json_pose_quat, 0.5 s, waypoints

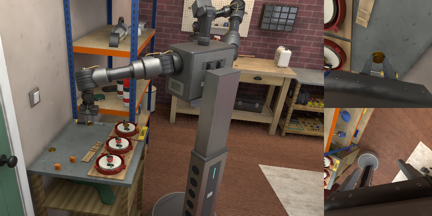R 411 -343 452, 0 0 -100, 0 -100 0, 110. L 460 484 110, 11 -9 -99, 67 74 1, 28. Base. Camera -910 1109 949, 67 -60 -44, -63 -77 7
{"right": {"position": [0.411, -0.343, 0.452], "rotation": [0.000, -1.000, 0.000, 0.000], "gripper": 0.110}, "left": {"position": [0.460, 0.484, 0.110], "rotation": [0.069, 0.359, 0.930, -0.019], "gripper": 0.028}, "base": [0.000, 0.000, 0.000]}

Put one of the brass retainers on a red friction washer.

{"left": {"position": [0.293, 0.418, 0.108], "rotation": [0.063, 0.385, 0.920, -0.027], "gripper": 0.020}, "base": [0.000, 0.000, 0.001]}
